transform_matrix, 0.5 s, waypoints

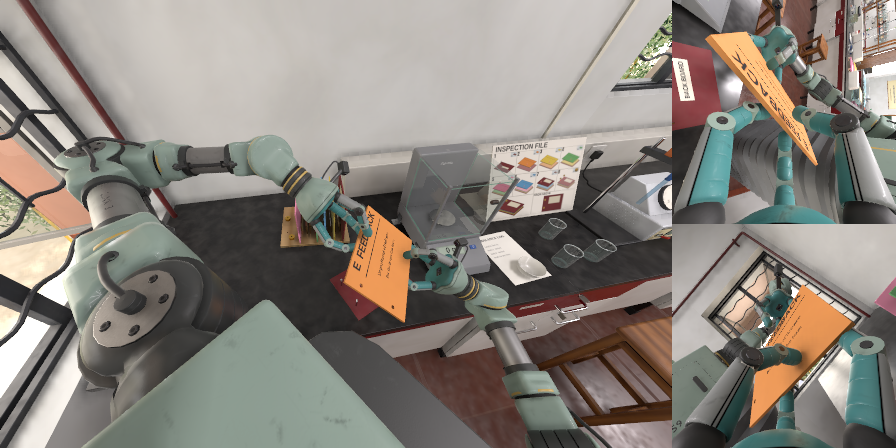R 420 152 1130, -39 79 48, -21 43 -88, 57, tips 0 14 132, 39 29 147, -39 28 147. L 342 232 1184, 25 -80 -54, 23 -49 84, 30, tips 0 20 146, 22 -12 146, -22 -11 147. Base. Head 43 45. Camera 85 59 1529, 51 48 -71, 68 -73 0
right matrix: 0.900 -0.206 -0.385 0.420 0.437 0.433 0.789 0.152 0.004 -0.878 0.479 1.130; gripper: 0.057; thumb: 0.000 0.014 0.132; index: 0.039 0.029 0.147; middle: -0.039 0.028 0.147
left matrix: 0.941 0.232 0.247 0.342 0.333 -0.495 -0.803 0.232 -0.064 0.838 -0.543 1.184; gripper: 0.030; thumb: 0.000 0.020 0.146; index: 0.022 -0.012 0.146; middle: -0.022 -0.011 0.147
base: 0.000 0.000 0.000
head: 0.750 0.787

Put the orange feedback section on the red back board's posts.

right matrix: 0.909 -0.190 -0.371 0.429 0.417 0.423 0.805 0.137 0.004 -0.886 0.463 1.112; gripper: 0.043; thumb: 0.000 0.028 0.114; index: 0.034 0.017 0.147; middle: -0.034 0.016 0.147
left matrix: 0.937 0.260 0.234 0.336 0.339 -0.519 -0.784 0.256 -0.082 0.814 -0.575 1.192; gripper: 0.024; index: 0.018 -0.008 0.147; middle: -0.018 -0.009 0.147
